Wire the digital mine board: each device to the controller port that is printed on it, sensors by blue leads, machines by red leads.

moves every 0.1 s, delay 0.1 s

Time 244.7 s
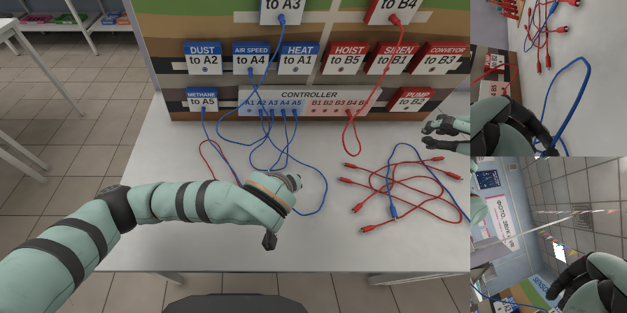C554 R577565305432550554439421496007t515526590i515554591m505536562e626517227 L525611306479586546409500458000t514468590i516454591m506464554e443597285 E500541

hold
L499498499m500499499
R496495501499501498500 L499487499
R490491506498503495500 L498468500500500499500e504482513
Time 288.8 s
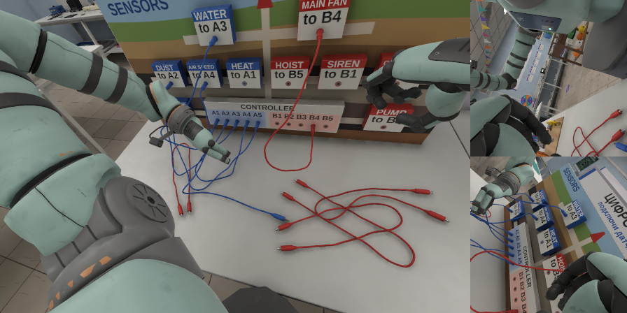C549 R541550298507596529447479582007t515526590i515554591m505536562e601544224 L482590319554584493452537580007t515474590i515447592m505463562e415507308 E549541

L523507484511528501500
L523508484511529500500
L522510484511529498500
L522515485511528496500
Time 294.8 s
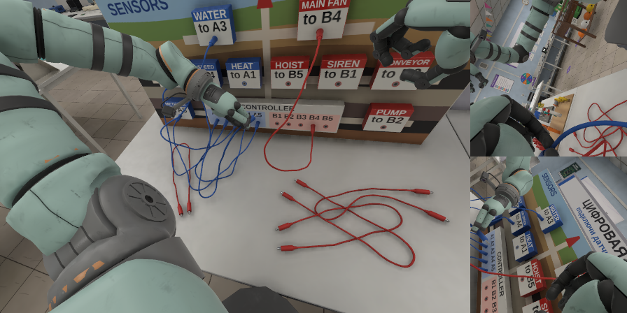C549 R543541308504592539449468580007t515526590i515554591m505536562e599543227 L493577333549587501432537564000t514468589i516455591m506462552e414507308 E549541

R501495502502500500500 L492502532492472495500
R501495503502500501500 L494502537493472494500
R501495502 L498502542495476494500
R501495501501500500500 L502501545497481495500
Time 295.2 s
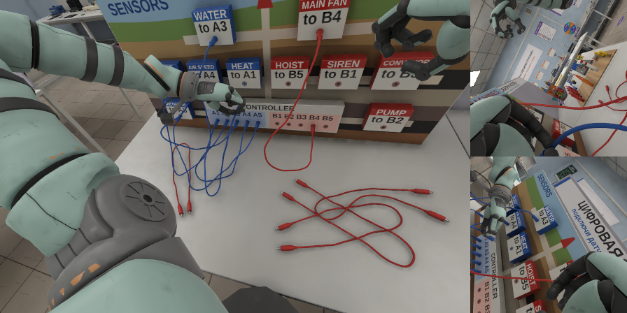C549 R544539310503591541449466579007t515526590i515554591m505536562e599543228 L491579350553584512417549526000t514468589i516455591m506462552e412508307 E549541

R501495501501500500500 L505500539499488497500
R501496501501500501500 L506499527500494499500
L505498513
R500498498 L502497502t502491496i502509495
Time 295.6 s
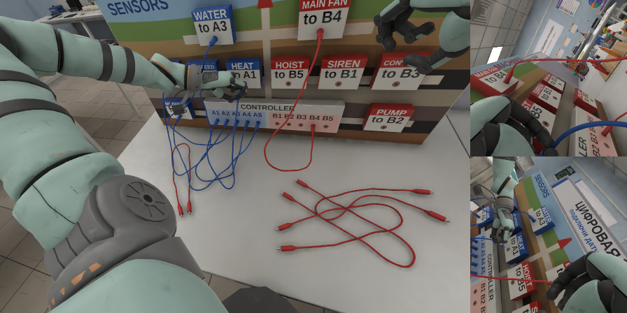C549 R544538311502591542449465579007t515526590i515554591m505536562e598543228 L492580365553583518415552511000t514468589i516455591m506462552e412515314 E549541

Lt502492497i502508496
Lt501496499i501505498
Lt501495498
hold
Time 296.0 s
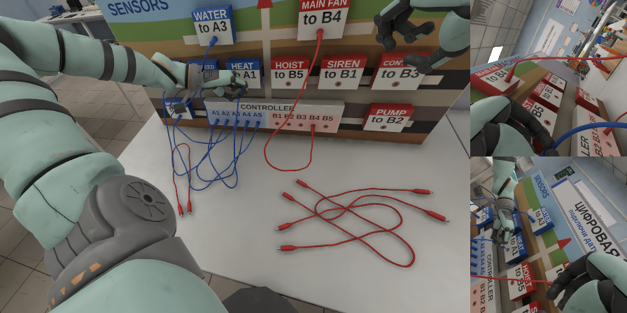C549 R544538311502591542449465579007t515526590i515554591m505536562e598543228 L492579366553582519415552511000t514468590i516455592m506462552e413515314 E549541

hold
hold
hold
hold
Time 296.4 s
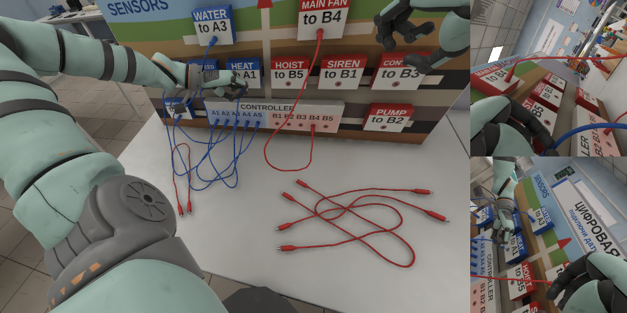C549 R544538311502591542449465579007t515526590i515554591m505536562e598543228 L492579366553582519415552511000t514468590i516455592m506462552e412515314 E549541

L500498502
L500498506
L500498506
L501498505
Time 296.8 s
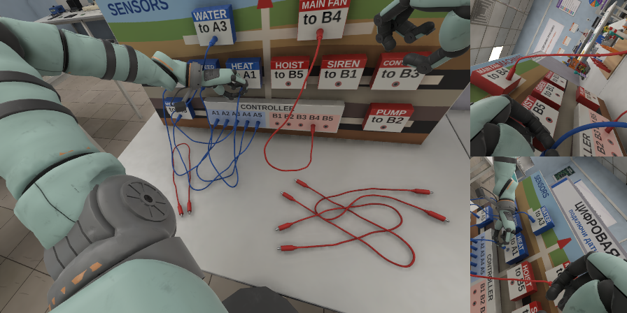C549 R544538311502591542449465579007t515526590i515554591m505536562e598543228 L493579368553582519416552511000t514468590i516455592m506462552e413516315 E549541

L502498504
L502498503
L502498505t501494497
L502498508t501493497i501507496
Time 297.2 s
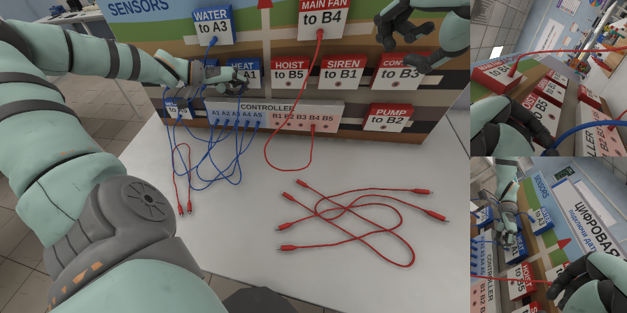C549 R544538311502591542449465579007t515526590i515554591m505536562e598543228 L493579370554582519416552511000t514469590i516455592m506462552e413517317 E549541

R500499500 L502499509t501492496i501508495
L502499509t501490496i502509495
Lt501489495i502510494
Lt501488494i502511493
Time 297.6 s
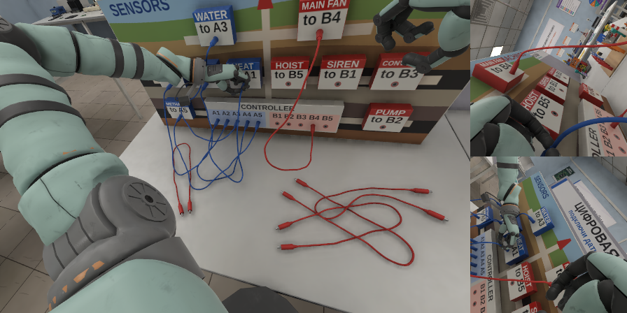C549 R544538311502591542449465579007t515526590i515554591m505536562e598543229 L494579373554582519416552511000t515469590i516456591m506462552e414519319 E549541

hold
L501499504
hold
hold
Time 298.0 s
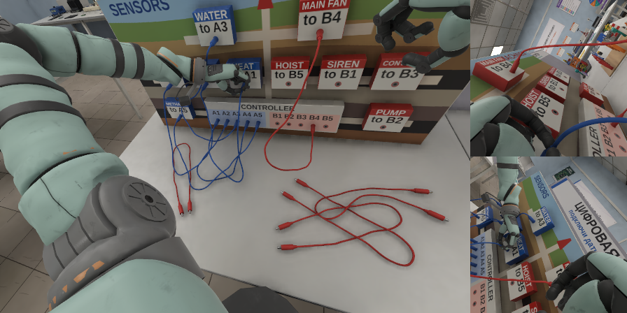C549 R544538311502591542449465579007t515526590i515554591m505536562e598543229 L494579373554582519416552511000t516469590i517456591m506462552e414519319 E549541

hold
L500499505
L499500507
hold
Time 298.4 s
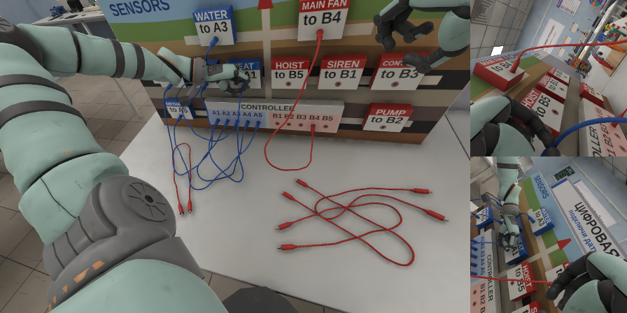C549 R545538311502591542449465579007t515526590i515554591m505536562e598543230 L494579374554582519416553511000t516469590i517456591m506462552e414520320 E549541

hold
L500499501
L499499496
L499499495
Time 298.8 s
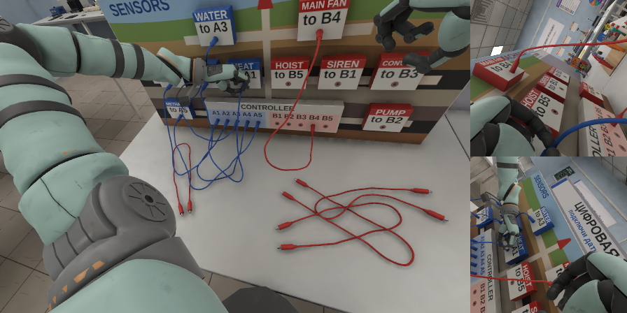C549 R545538312502591542449465579007t515526590i515554591m505536562e598543229 L494579373553582519415552511000t515468590i517456591m506462552e414519319 E549541

hold
L500497497
Lt501490495i501509494
Lt501494498i501506497
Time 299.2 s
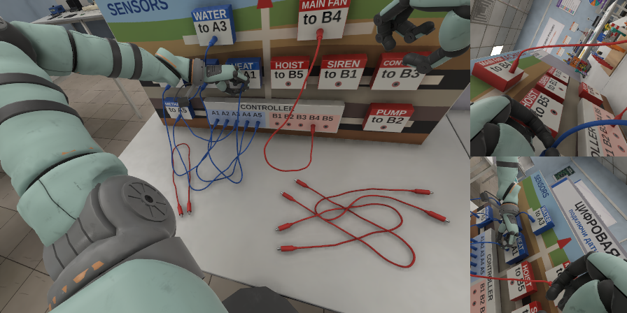C549 R544538311502591542449465579007t515526590i515554591m505536562e598543228 L494579372553582519415552511000t515468590i517456592m506462552e413518317 E549541

Lt500495498i500504497
Lt500498499i499501498m500501503
Lt500503500i498495499m500502506
Lt501506500i499492500m500503507
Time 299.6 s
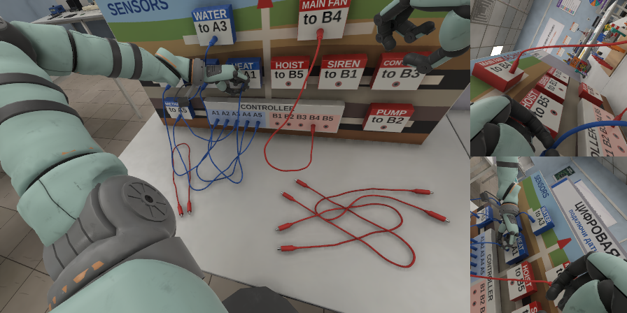C549 R544538311502591542449465579007t515526590i515554591m505536562e598543228 L494579371553582519415552511000t514469590i516454592m506463554e414518317 E549541

Lt501506500i499493500m500500504
Lm500499505
Lt500501500
hold
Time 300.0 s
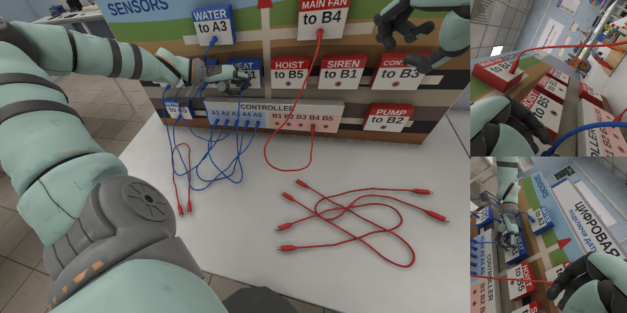C549 R544538311502591542449465579007t515526590i515554591m505536562e598543228 L494579371553582519415552511007t515475590i515447591m506464561e413518317 E549541

R501502497500498499500 L498496497
R504512494500491496500 L495491493
R508523491499483494500 L491485488501501499500
R511532489498477492500 L489479481501503498500
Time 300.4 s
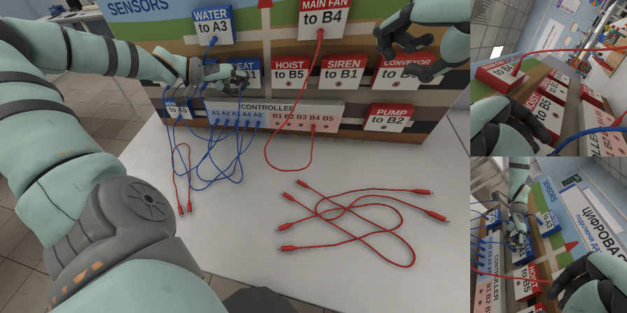C549 R546542309502591542440467573007t515526590i515554591m505536562e599545227 L492577370554582519416553511007t515474590i515446591m506463563e413516316 E549541

R512537488499473490500 L490476476502505497500
R511539487500472490500 L495478471503509494500
R511539487501472490500 L502482468503512491500
R512540488502472489500 L510489468503514489500
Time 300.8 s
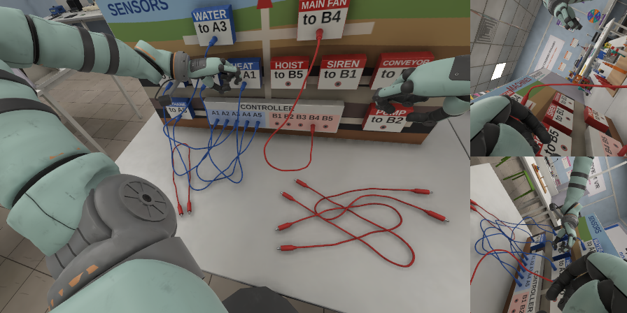C549 R550559305498591541412479543007t515526590i515554591m505536562e602555222 L489568359561577516421558522007t515474590i515446591m506463563e411510308 E549541

R512542488503472490500 L515494469503516488500
R512544488504472491500 L519498471502516487500
R512547488506472491500 L522500472501515487500
R511551489506474492500 L522501473499515488500
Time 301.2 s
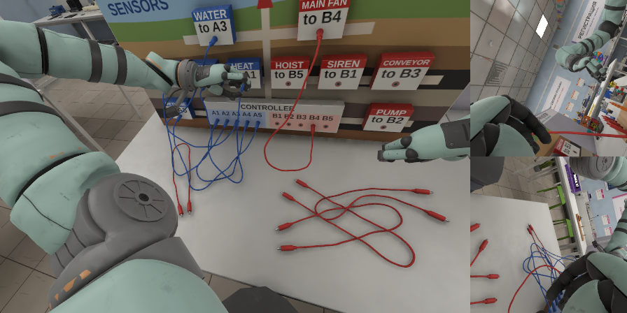C549 R556582299491589546400493495007t515526590i515554591m505536562e604565217 L499566344579562501443571542007t515474590i515446591m506463563e410515311 E549541

R509550490505478494500 L520501476498513489500
R506543493504485496500 L516500481498510492500
R502531496502493498500 L511500486499507495500
R500514497 L505499492500504497500
